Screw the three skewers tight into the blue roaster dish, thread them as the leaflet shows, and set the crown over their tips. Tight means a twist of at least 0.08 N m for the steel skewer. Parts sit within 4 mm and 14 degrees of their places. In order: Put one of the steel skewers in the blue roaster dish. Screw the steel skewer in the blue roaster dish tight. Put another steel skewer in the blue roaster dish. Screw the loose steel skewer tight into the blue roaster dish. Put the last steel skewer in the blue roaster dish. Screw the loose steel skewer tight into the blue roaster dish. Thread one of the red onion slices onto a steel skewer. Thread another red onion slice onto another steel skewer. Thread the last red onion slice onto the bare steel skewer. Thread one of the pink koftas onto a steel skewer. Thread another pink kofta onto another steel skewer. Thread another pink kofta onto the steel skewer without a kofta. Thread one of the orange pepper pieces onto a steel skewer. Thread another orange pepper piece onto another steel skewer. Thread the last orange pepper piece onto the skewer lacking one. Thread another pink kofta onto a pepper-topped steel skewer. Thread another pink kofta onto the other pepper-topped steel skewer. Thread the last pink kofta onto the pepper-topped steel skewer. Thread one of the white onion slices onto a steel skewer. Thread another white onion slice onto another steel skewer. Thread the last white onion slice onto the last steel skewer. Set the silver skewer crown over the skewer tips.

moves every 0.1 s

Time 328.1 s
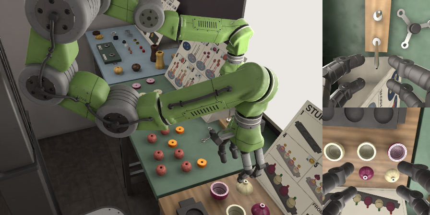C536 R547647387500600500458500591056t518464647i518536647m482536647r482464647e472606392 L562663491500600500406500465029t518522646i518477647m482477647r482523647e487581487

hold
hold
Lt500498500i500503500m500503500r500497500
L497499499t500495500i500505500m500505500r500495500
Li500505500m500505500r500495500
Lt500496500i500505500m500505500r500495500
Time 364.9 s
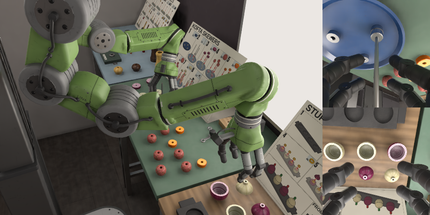C536 R547647387500600500458500591056t518464647i518536647m482536647r482464647e472606392 L496677508481586452593500464031t518524647i518477647m482477647r482523646e442605500

L500512502488473504500
L499515501493483501500
L499520500
L499522500
L500520500
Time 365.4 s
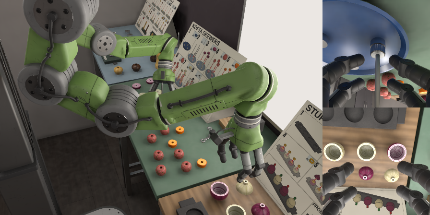C536 R547647387500600500458500591056t518464647i518536647m482536647r482464647e472606392 L497686508490581442599500484031t518524647i518477647m482477647r482523646e442610504

L499512500
L499504500
hold
hold
L499499499t500497500i500503500m500503500r500498500
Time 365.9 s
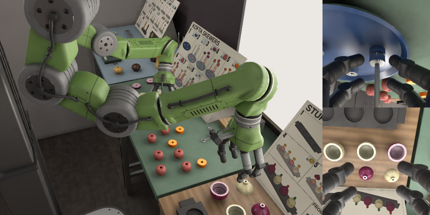C536 R547647387500600500458500591056t518464647i518536647m482536647r482464647e472606392 L497688508490581442599500483031t518524647i518477647m482477647r482523646e442611504

L499500498t500495500i500505500m500505500r500495500
Lt500495500m500505500
Lt500495500i500505500m500505500r500495500
Lt500495500i500505500m500505500r500495500
Lt500495500i500505500m500505500r500495500
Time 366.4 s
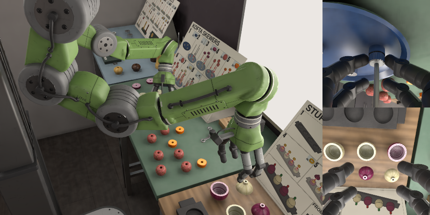C536 R547647387500600500458500591056t518464647i518536647m482536647r482464647e472606392 L497688507490581442599500483018t518517647i518483647m482484647r482517646e442611504

Lt500499500i500505500m500505500r500495500
Li500500499m500505500r500495500
Lt500500499i500500499m500505500r500495500
Lm500505500r500495500
Lm500505500r500495500
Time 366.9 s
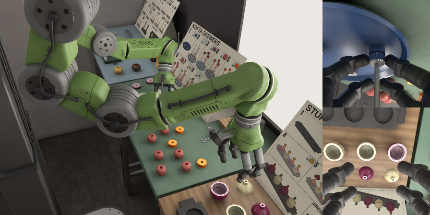C536 R547647387500600500458500591056t518464647i518536647m482536647r482464647e472606392 L497689507490581442599500483018t518517647i518483646m482490647r482510647e442611504

Lm500505500r500495500
Lm500505500r500495500
Lt500490496i500514495m500513493r500487494
Lt500484493i500522490m500521487r500480488
Lt500487495i500517493m500516490r500484490
Lt500487495i500517493m500517491r500484491
Lt500487495i500517493r500483491
Lt500486495i500518493m500518491
Lt500486494i500519492r500482490
Lt500485494i500520491m500519490r500481490
Li500521490m500520489r500480489
Lt500484493i500522490m500521489
Li500523490m500522488r500479488
Lt500483492i500523489r500478488
Li500524489m500523487r500477487
Lt500482492i500525488m500523486
Lm500524486r500476486
Lt500481491i500526487m500525485r500475485
Lt500480491i500527487
Lt500480490i500528486m500526484r500474484
Lt501479490r500473484
Li500529485m500527483r500473483
Lt500478489i500530484m500528482r500472482
L499499501t500476487i500533481m500531479r500469479
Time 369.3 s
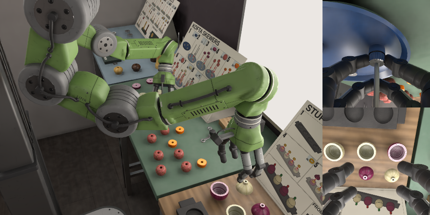C536 R547647387500600500458500591056t518464647i518536647m482536647r482464647e472606392 L497689507490581442599500483013t518515646i518486646m482495645r482505645e442611504

Lt500474486i500535479m500533477r500467477
L499499501500504500500
L499499501500509500500
L499499501500514500500
L498499501500517500500
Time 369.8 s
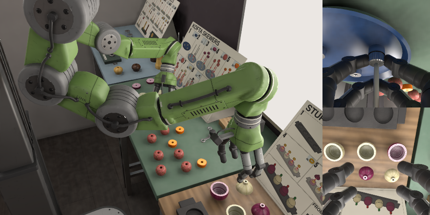C536 R547647387500600500458500591056t518464647i518536647m482536647r482464647e472606392 L497689507484581443596500472013t519514646i518486646m482495645r482505645e446610505

L498499501500518500500
L499499501500519500500
L499499501501519500500
L499499501501519500500
L499499501500519500500
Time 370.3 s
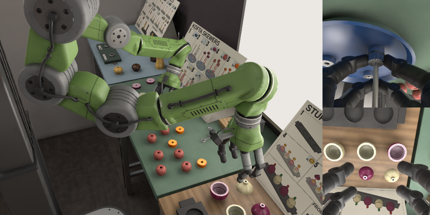C536 R547647387500600500458500591056t518464647i518536647m482536647r482464647e472606392 L496689508466581452582500443012t519514645i518485646m482495645r482505645e455604506

L499499501500519500500e516494498
L499499501500519500500
L499499501500518499500t499476488e512497496
L499499501500516499500e509498495
L499499501500513500500
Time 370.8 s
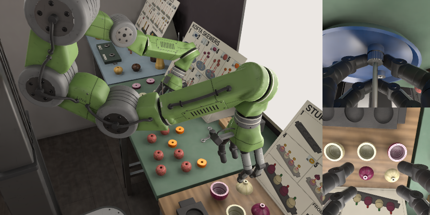C536 R547647387500600500458500591056t518464647i518536647m482536647r482464647e472606392 L495689508453581464561500421012t519513645i518485646m482495645r482505645e461602505

L500499501500508500500t499477488i500537477
hold
hold
hold
L500499501500504499500
L499499501500507499500
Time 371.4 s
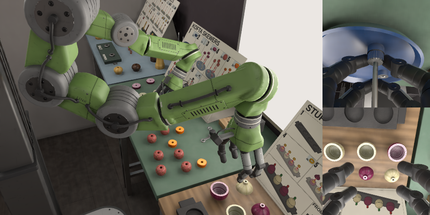C536 R547647387500600500458500591056t518464647i518536647m482536647r482464647e472606392 L495689509450580468554500416011t519512645i518485646m482495645r482505645e463601504

L499499501500510500500e503501496
L499499501500512500500
L500499501500511500500
L501498500500509499500
L500498500i501533480
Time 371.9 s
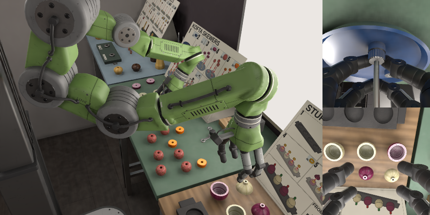C536 R547647387500600500458500591056t518464647i518536647m482536647r482464647e472606392 L494689509445580476540500408007t518512645i518488645m482495645r482505645e464601502

hold
Lt500483490i500524485m500534476r500466476
hold
R499499502500499500500t500503500i500497500m500497500r500503500 Lt500508504i500489505m500490501r500510501
R501500511500492500500t500509500i500491500m500491500r500509500 Lt500514504i500483505m500484502r500515502
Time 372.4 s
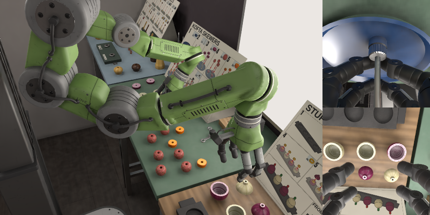C536 R547647387500600500457500590055t518464647i518536647m482536647r482464647e472606392 L494689510445581478537500407000t518507643i518496642m482495645r482505645e464601502

R503500522500483500500t500512500i500488500m500488500r500512500 L500497500t500519503i500478504m500479501r500520501e500503499
R506501534500475500500t500504499i500495499m500495499r500505499 L501487501t500520501i500477502m500478501r500522501e497502499
R507500543500469500500t500514496i500480494m500480494r500520494 L505477502t500518500i500481500m500480500r500520500
R508500546500466500500t500504500i500496500m500496500r500504500 L517476507500500500500i500487500m500487500
R508501547500465500500t500509498i500488497m500488497r500512497 L527480513
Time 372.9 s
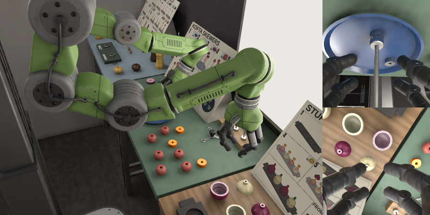C536 R551648408499600499418500557022t518480645i518518645m482518645r482482645e476604397 L500680512445581478537500407054t518535646i518466646m482466647r482534646e465599502

R508501547501466500500t500516494i500478491m500478491r500522491 L528480521501495499500r500503500
R508501546501467500500t500498501i500504502m500504502r500496502 L518479527502489497500e509488519
R507500541501470499500 L500477531502484495500
R504499536501473499500 L483475532503480494500
R503499535501474499500i500508502 L473473533504477494500
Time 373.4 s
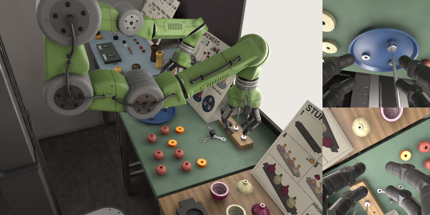C536 R555649430499600499400499504026t518479646i518521647m482521647r482479647e483602404 L503669527459586469560500420056t518536646i518464646m482465646r482536646e465594511

R505499539501471499500 L467470536505474494500
R508500543501468499500t500499500m500501500r500499500 L465469540507471494500
R510501545500466499500 L461471540508469495500
R510502546500466500500 L456474537508468496500
R509501546501466500500 L451478533508468497500
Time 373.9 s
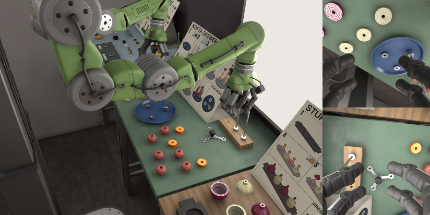C536 R560650453499600499415498448029t518477646i518523647m482522647r482478647e492597415 L484654547488593466593499463056t518536646i518464646m482465646r482536646e440595512

R508500545502466499500 L447480530509469498500
R508500545502466499500e509495514 L444482527509469500500e464491487
R508500541501468499500 L443484525509470501500e469492486
R507499533500475499500 L444486524509470501500
R505500523501483500500e510481516 L444486525509470502500e487505493
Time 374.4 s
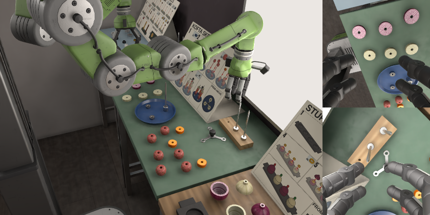C536 R563650475499600499454498411029t518477646i518523647m482522647r482477647e501591429 L456646562505598481598498518056t518536646i518464646m482465646r482536646e422595505

R503499511501491499500 L444485525509469504500e483504492
L445486524509469505500e486502494
L445486523509470505500
L449485521508473506500
L460489517505478505500
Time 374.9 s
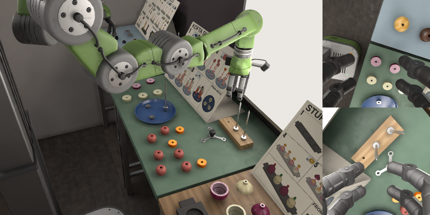C536 R564650476500600499459499409029t518477646i518523647m482522647r482477647e502588431 L429639575503600498576499564056t518536646i518464646m482465646r482536646e414597503

L473492512503485504500
L487497505502492503500
L496498501
hold
hold
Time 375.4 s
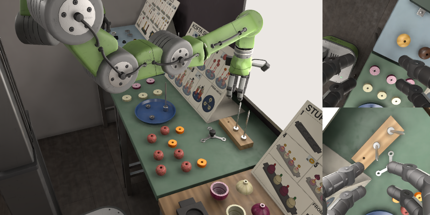C536 R564650477500600499458499409029t518477646i518523647m482522647r482477647e502588431 L424638578500600500569500572056t518536646i518464646m482465646r482536646e413597504

hold
hold
R499499497 L499500498
hold
R499499497 L500499497
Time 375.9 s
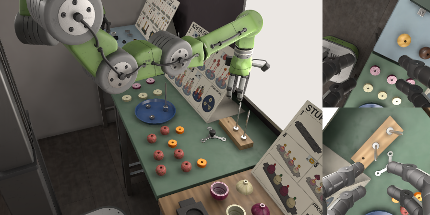C536 R564650476500600499458499409029t518477646i518523647m482522647r482477647e501588430 L424638578500600500569500572056t518536646i518464646m482465646r482536646e413597504

hold
L499499498
hold
R499506499
R500516499501500500500
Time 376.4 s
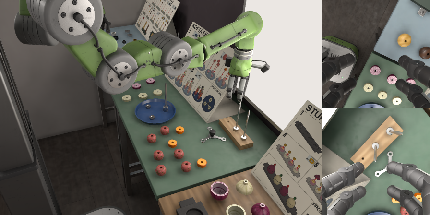C536 R564652476500600499458499409029t518477646i518523647m482522647r482477647e501588430 L424638577500600500569500572056t518536646i518464646m482465646r482536646e413597504

R500522499
R500521498
R499518498
R499515498
R499509499
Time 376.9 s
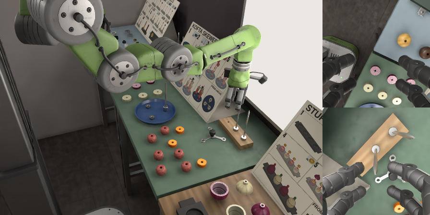C536 R564662476500600500458500409029t518477646i518523647m482522647r482477647e502592430 L424638577500600500569500572056t518536646i518464646m482465646r482536646e413597504

R499503499
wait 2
Rt500503500i500496500m500496500r500504500
R500500498t500505500i500494500m500494500r500506500
hold
R500499498t500505500i500494500m500494500r500506500
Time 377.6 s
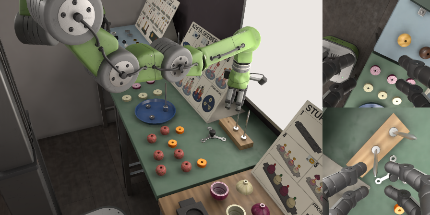C536 R564663476500600500458500409020t518482646i518518647m482518647r482482647e502593430 L424638577500600500569500572056t518536646i518464646m482465646r482536646e413597504

Rt500505500i500494500m500494500r500506500
Rt500505500i500494500m500494500r500506500
Rt500505500i500494500m500494500r500506500
Rt500505500i500494500m500494500r500506500
Rt500505500i500494499m500494499r500506499
